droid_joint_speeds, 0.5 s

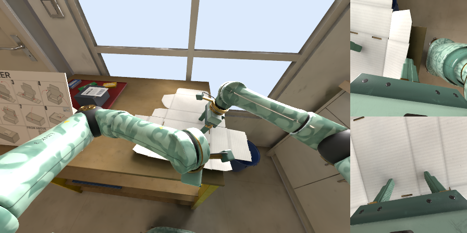R joints 84 29 -76 89 109 -90 -3, 563 -72 817, 3 35 -94, 100 -8 0, 80. L joints 84 11 -87 125 94 -111 50, 354 -50 834, 18 -24 -95, -97 10 -21, 0. Torso joints 217. Base. Camera 198 9 1250, 69 8 -72, 11 -99 0

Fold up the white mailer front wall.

[0.00, 0.00, 0.00, 0.00, 0.00, 0.00, 0.00, 0.27, 0.02, 0.04, 0.08, 0.03, -0.13, -0.02, -0.08, 1.00, 0.001, 0.000, 0.000, 0.000]
